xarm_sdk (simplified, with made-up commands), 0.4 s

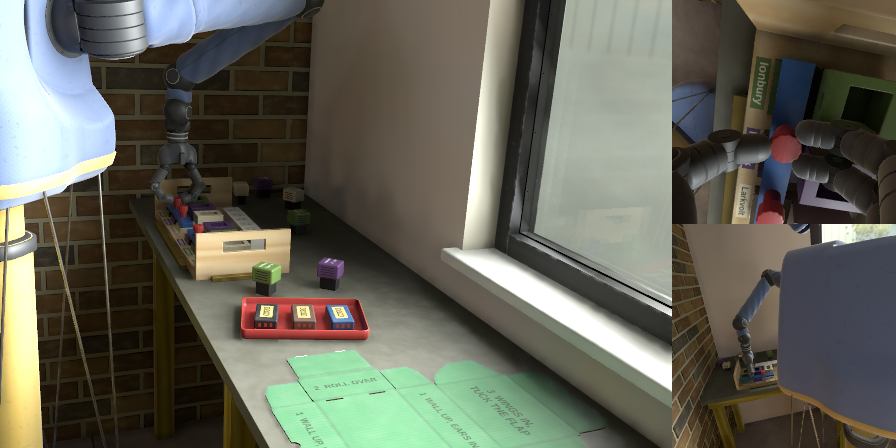R 583 -84 931, 0 1 -100, 76 -65 0, 17, tips 0 -21 158, 15 19 159, -15 18 159. Base. Camera -1278 -1197 1518, 91 31 -28, 33 -94 6
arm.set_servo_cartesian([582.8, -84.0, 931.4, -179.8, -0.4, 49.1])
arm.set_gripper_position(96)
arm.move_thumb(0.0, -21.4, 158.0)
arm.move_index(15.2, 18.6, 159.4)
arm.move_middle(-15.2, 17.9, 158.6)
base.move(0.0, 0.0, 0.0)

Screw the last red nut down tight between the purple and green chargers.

arm.set_servo_cartesian([583.9, -83.1, 931.2, -179.9, 0.0, 4.9])
arm.set_gripper_position(11)
arm.move_thumb(0.0, -7.2, 151.0)
arm.move_index(15.2, 7.7, 154.3)
arm.move_middle(-15.2, 8.0, 154.7)
base.move(0.1, 0.1, 0.0)
